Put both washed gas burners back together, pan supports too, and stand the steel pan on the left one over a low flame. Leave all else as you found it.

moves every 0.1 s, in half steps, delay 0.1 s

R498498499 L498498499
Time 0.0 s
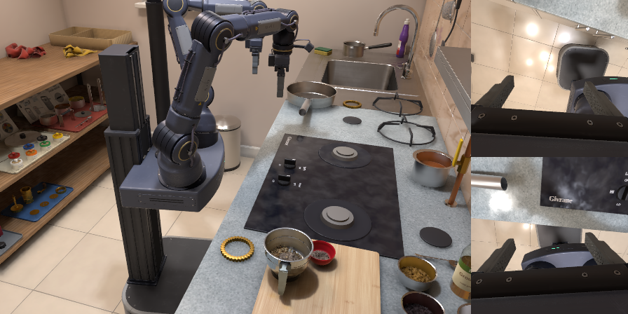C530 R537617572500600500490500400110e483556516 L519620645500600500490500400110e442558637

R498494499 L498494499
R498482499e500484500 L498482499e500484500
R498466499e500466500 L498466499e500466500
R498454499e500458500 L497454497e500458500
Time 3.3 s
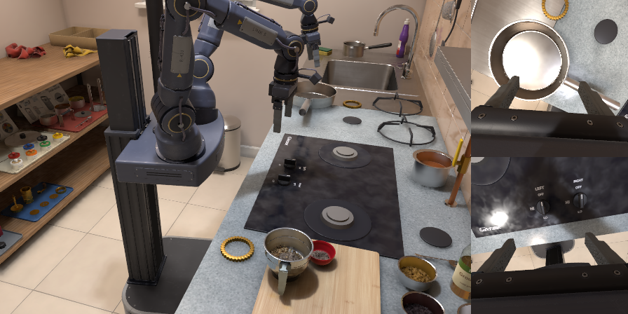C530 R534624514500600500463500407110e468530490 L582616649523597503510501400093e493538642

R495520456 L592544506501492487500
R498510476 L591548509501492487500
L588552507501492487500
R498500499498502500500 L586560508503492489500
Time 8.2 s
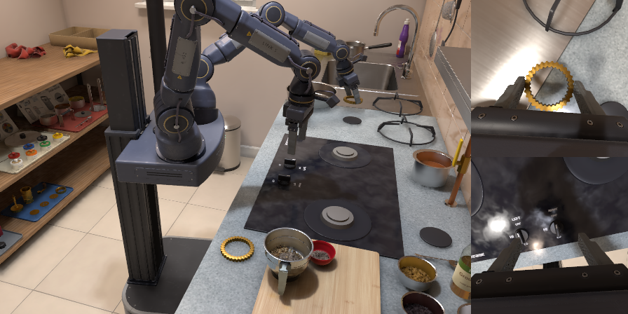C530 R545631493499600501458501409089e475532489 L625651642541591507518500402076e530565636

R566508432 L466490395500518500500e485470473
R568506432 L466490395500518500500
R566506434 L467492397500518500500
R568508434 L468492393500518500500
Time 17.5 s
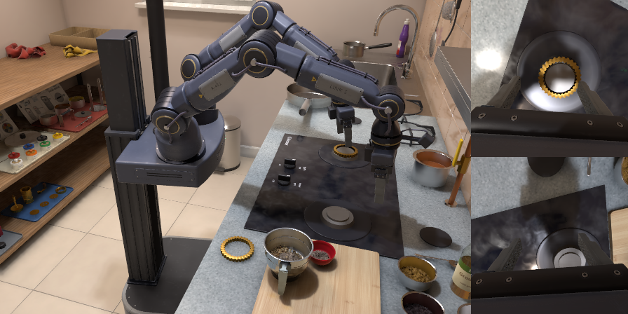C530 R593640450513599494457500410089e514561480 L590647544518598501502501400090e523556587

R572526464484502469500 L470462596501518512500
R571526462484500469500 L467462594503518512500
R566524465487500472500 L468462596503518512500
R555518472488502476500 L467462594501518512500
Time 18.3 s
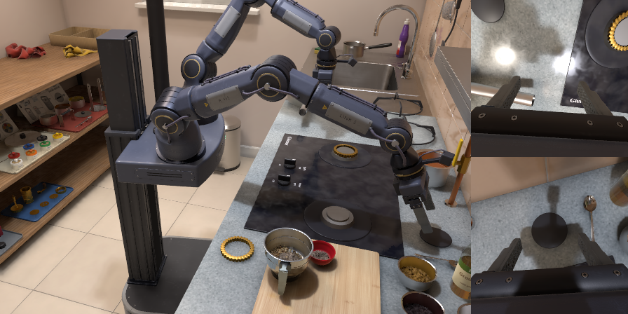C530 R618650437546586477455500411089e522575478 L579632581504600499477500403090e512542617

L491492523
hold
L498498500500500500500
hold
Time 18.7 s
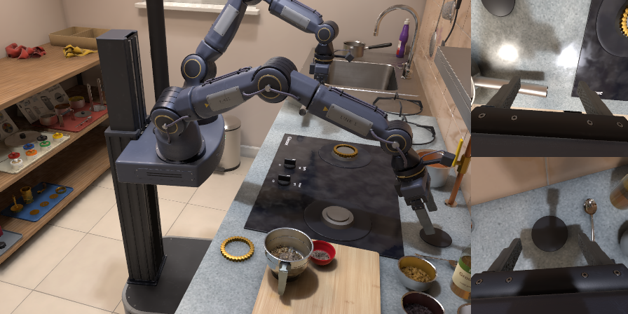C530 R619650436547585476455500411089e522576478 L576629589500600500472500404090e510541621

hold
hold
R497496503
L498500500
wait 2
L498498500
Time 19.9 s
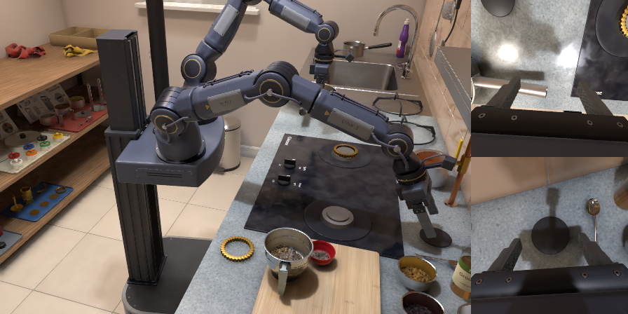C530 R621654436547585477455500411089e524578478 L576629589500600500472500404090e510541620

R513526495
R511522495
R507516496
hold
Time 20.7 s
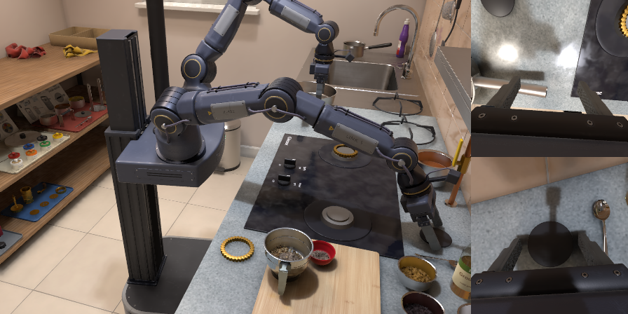C530 R624660434547585476455500411089e527588477 L576629589500600500472500404090e510541620

hold
hold
hold
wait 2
R487478507
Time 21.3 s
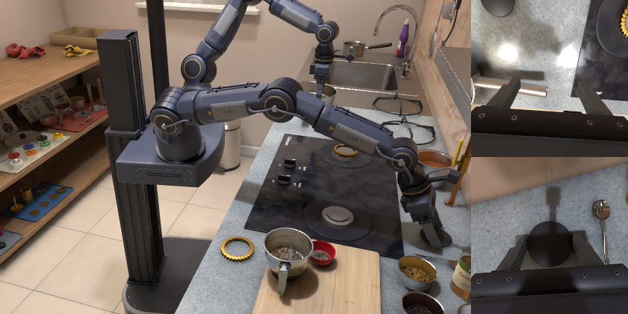C530 R625660434547585476455500411072e527588477 L576629589500600500472500404090e510541620

R476460518
R470458544500494500500
R468472570500490500500
R468480590500488500500
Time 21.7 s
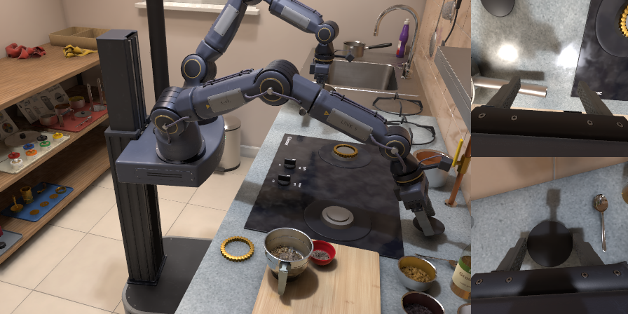C530 R620654441548585478458500409072e524577479 L576629589500600500472500404090e510541621

R469484600500486500500
R470488606500484500500
R468488605500484500500
R469488600500484502500
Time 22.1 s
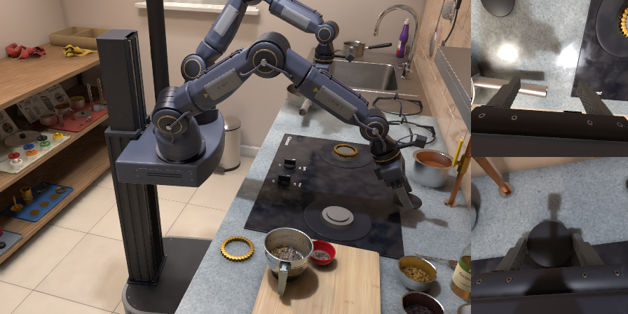C530 R614651463551585483468500405072e518563487 L576629589500600500472500404090e510541620

R469486602500484502500
R470488604500486500500
R468488605500486500500
R469488600500484500500
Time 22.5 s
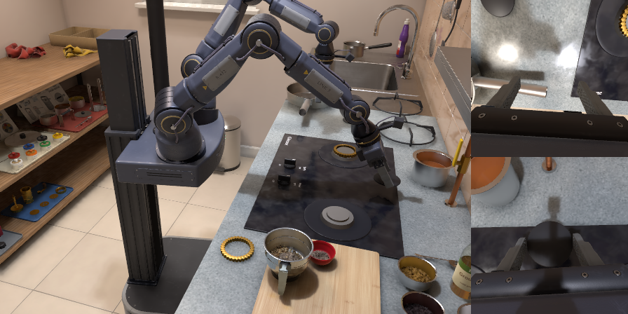C530 R607649485552585489479500402072e514554497 L576629589500600500472500404090e510541620

R469488602500484500500
R469488602500486500500
R469488602500486500500
R467488603500484500500
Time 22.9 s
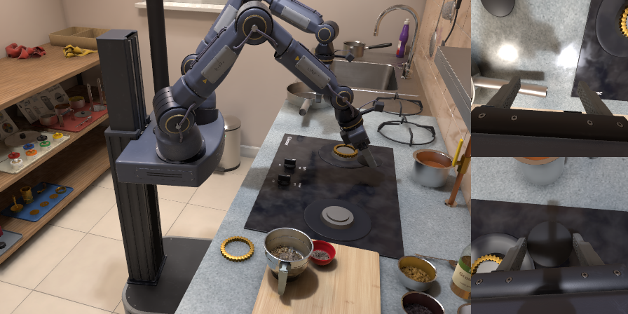C530 R601647508553585495490500400072e510548507 L576629589500600500472500404090e510541620

R467488603500484500500
R470488596500486500500
R475490582500488502500
R479492565500490502500
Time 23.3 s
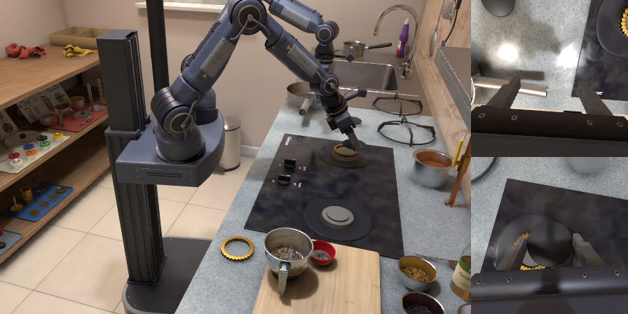C530 R595644529553585500502499400072e505544518 L576629589500600500472500404090e510541620

R485494547500492500500
R491496523
hold
R498498499502500500500
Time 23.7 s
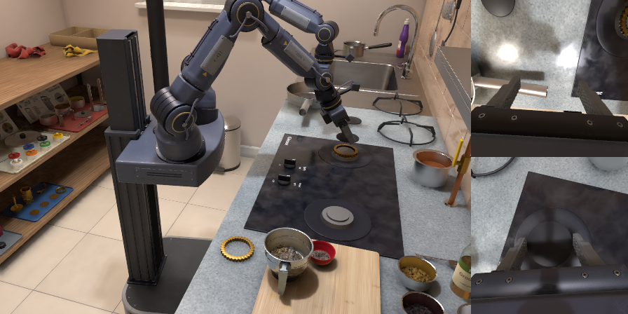C530 R593644538553585503506499400072e503543523 L576629589500600500472500404090e510541620

hold
hold
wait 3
R500498498
hold
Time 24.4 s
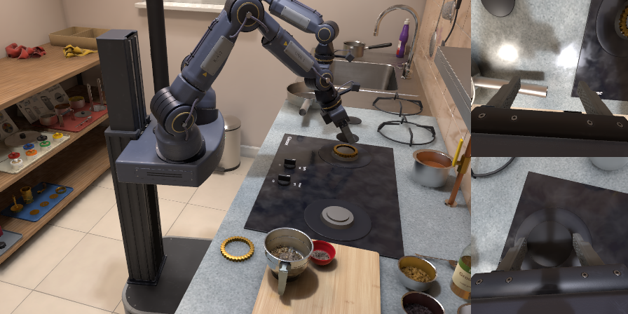C530 R593644537553585503506500400072e503543522 L576629589500600500472500404090e510541620

hold
hold
R498516499
R500534498
R500536498
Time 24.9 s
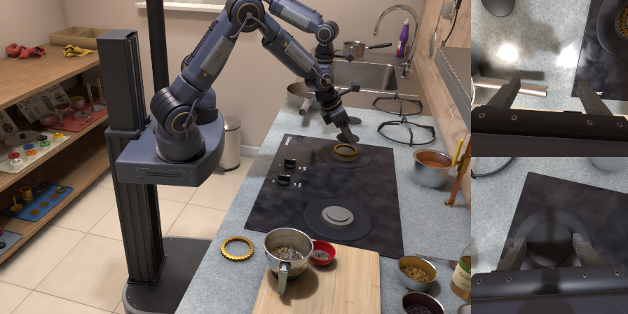C530 R593645537553585503506500400072e504544522 L576629589500600500472500404090e510541620

R498526499
R498520499
R498518499500500500514
R498512499
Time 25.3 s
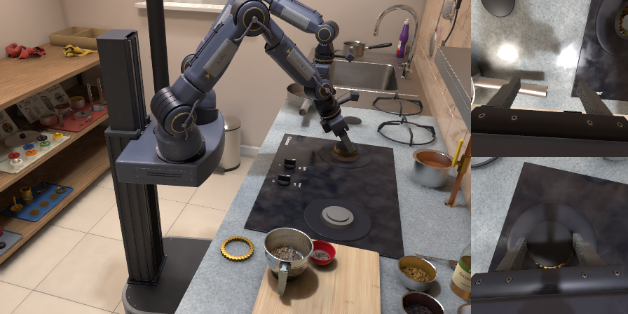C530 R593652537553585503506500400072e507547524 L576629589500600500472500404090e510541620

hold
hold
hold
hold
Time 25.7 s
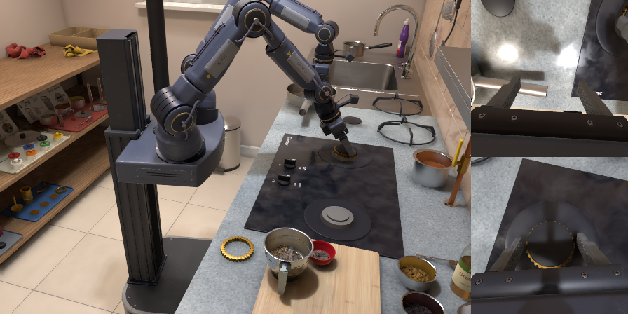C530 R593654537553585503506500400086e508548524 L576629589500600500472500404090e510541620

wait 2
R496474499
R492452492 L497500497500500500460
R469454466499500504500 L489502480500500500460
R446472439499500513500 L480508462500500500460e504502491
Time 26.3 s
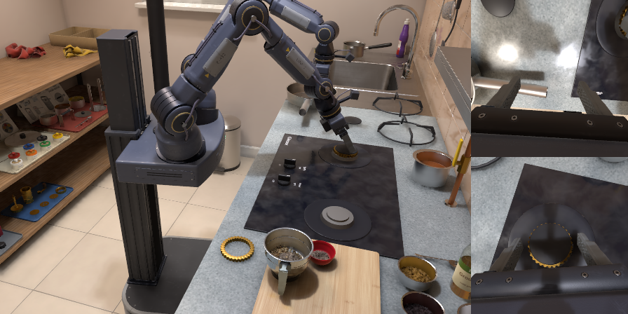C530 R593649536553585503506500400086e505545523 L576630589500600500472500404090e510541620

R434478422499500515500 L471512441e506502484
R430482416499500515500 L466516428500500500460
R428482415498500517500 L460518419500500500460
R426482415498500517500 L459520415500500500473
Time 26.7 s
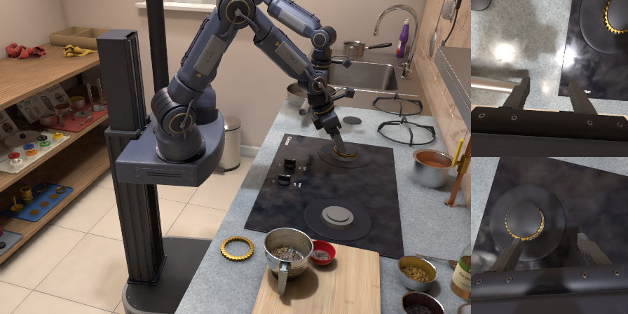C530 R579644521544590503506500400086e496538508 L571632577500600500472500404053e511541616

R427482419498500517500 L459520415
R428484417498500517500 L458520413
R428482415500500516500 L458520413
R426482415500500516500 L458520413
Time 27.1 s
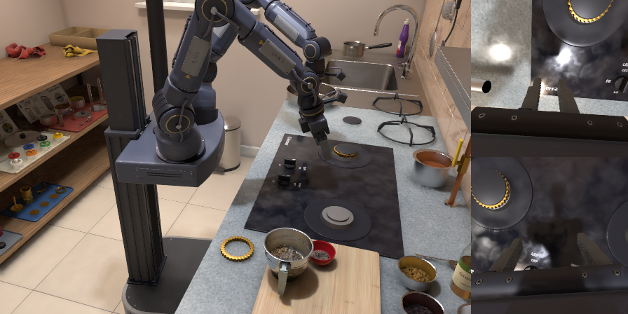C530 R564640503533594502506500400086e484534495 L562637558500600500472500404026e512542606

R426482415498500517500 L458520413
R426482417498500517500 L459520415
R429480419498500517500 L459520417
R426480417498500517500 L460520419
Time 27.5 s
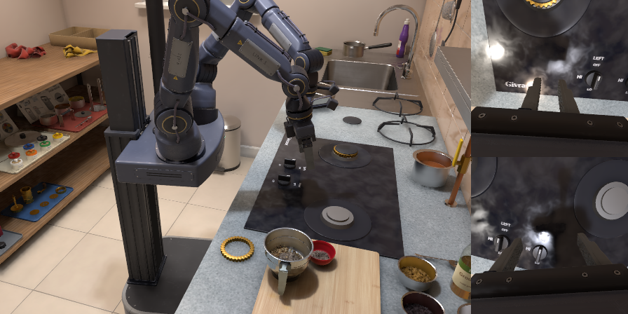C530 R548636484521598502507500400086e472532486 L553642539500600500472500404026e512544594

R426480415498502517500 L467520432
R429482419498502517500 L473522449
R434482423497500515500 L477526456
R438482431497500515500 L479528458
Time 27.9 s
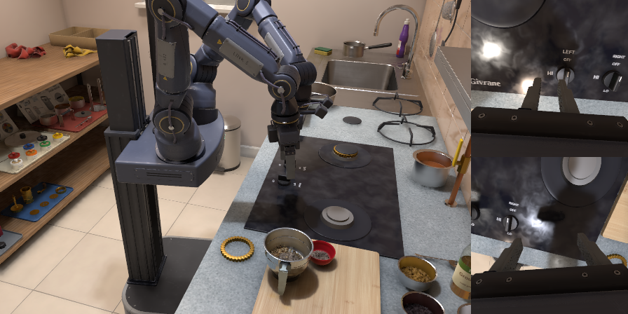C530 R532632466509600501506500400086e462532483 L546647524500600501472501404026e512548583

R452486446498500511500 L485530473
R467490465498500509500 L491530490
R481494482 L496532499
L499528502
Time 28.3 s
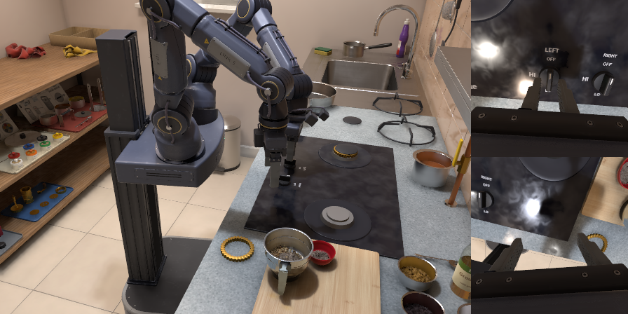C530 R521630454501600500506500400086e459532482 L543654517500600500472500404026e513552576

L499516502
L499504502
hold
hold
hold
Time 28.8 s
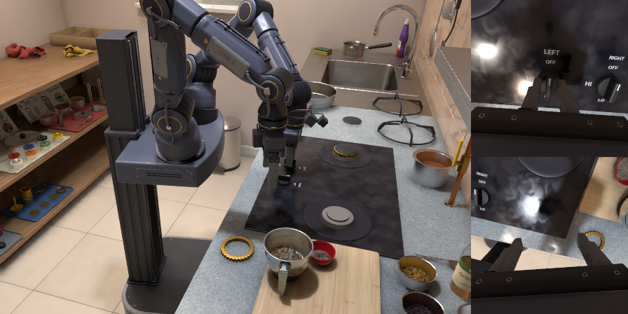C530 R520629453500600500506500400086e459532482 L543658517500600500472500404026e513554575

hold
R499498504
hold
hold
hold
L499498502500500500474
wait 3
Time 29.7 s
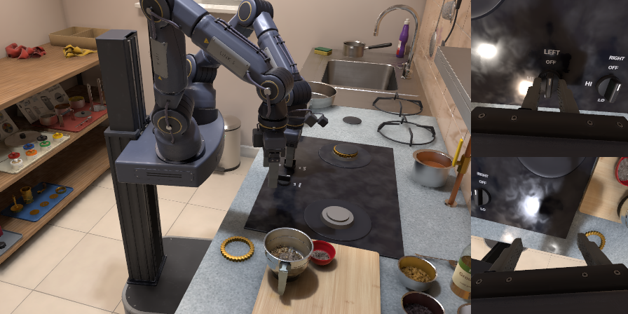C530 R520629453500600500506500400086e459532482 L543658517500600500472500404025e513554575

hold
hold
L498498500500486500500
L498498500500462500500
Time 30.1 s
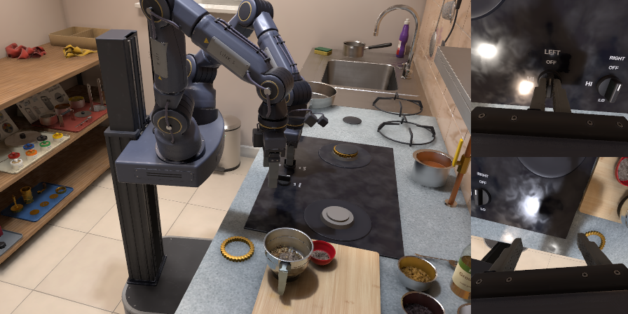C530 R520629453500600500506500400086e459532482 L543658518500600500472500404010e514554575

L498498500500436500500
L498498500500416500500
L498498500500404498500
L498498500500398498500
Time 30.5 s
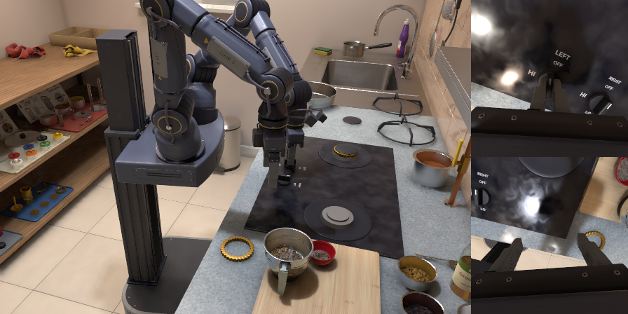C530 R520629453500600500506500400086e459532482 L543658518500600500515500401010e510553572

L498498500500398498500
L498498500502398500500
L498498500502408500500
L498498500502424500500
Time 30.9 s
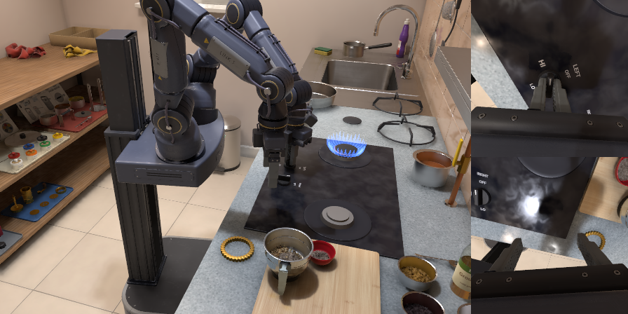C530 R520629453500600500506500400086e459532482 L543658517499600500580500439010e504552567

L498498500501450498500
L498498500502478500500
L498498500502494500500
hold
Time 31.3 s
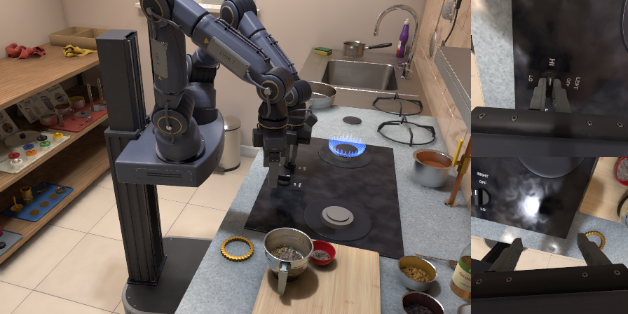C530 R520629453500600500506500400086e459532482 L543658517500600499597500475010e500552564

hold
L498498500502528500500
L498498500502556500500
L498498500502576500500e528502522
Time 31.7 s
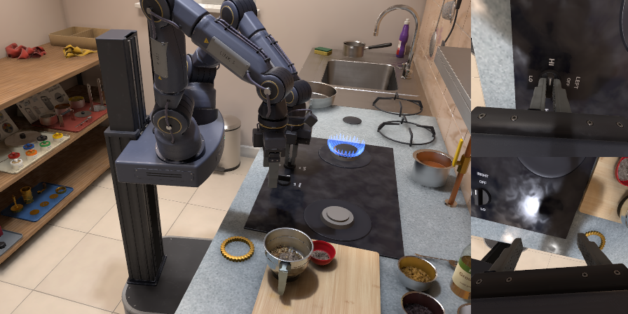C530 R520629453500600500506500400086e459532482 L543658517500600500596500473010e501552564

L498500500500594500500
L498500500500604500500
L498500500500604500500
L498500500500604500500
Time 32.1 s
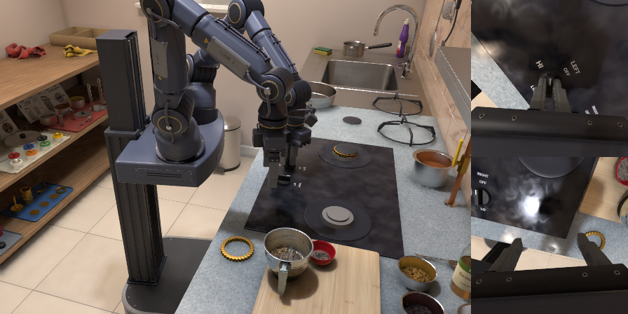C530 R520629453500600500506500400086e459532482 L543658517500600500556500417010e507552569

L498500500500600500500
L498500500500586500500
L498498500500566502516
L498498500500538502500
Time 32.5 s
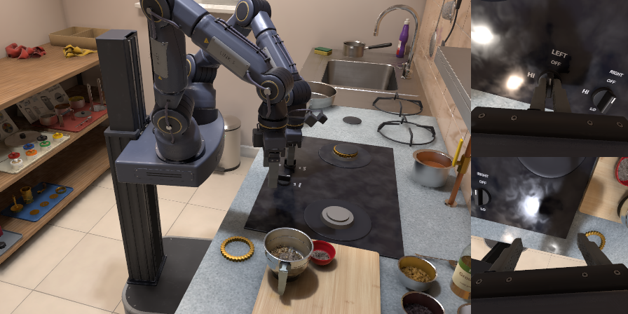C530 R520629453500600500506500400086e459532482 L543658518501600500488500401010e512553574

hold
hold
hold
hold
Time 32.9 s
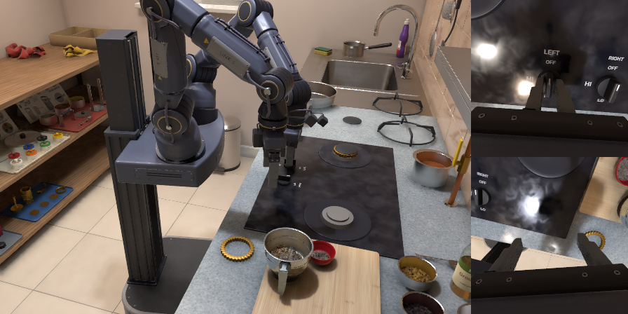C530 R520629453500600500506500400086e459532482 L543657517500600500472500404025e513554575

hold
hold
L499500502
hold
L499500504
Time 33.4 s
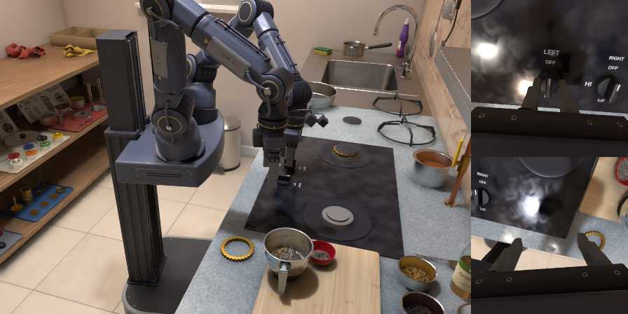C530 R520629453500600500506500400086e459532482 L543658517500600500472500404026e514554575

hold
hold
hold
R488508484500506500507 L499478502
R475522467500512500500 L499458504
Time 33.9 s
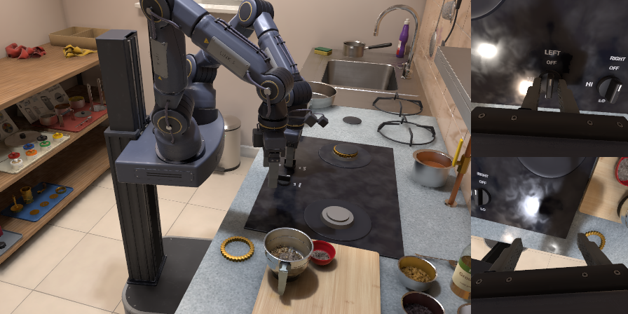C530 R520629453500600500506500400086e459532482 L543658518500600500472500404026e514554575

R465532449500516500500 L504448516
R455540435500520500500 L511446530
R452544429500524498500 L522448548
R451546427500526498500 L530448565
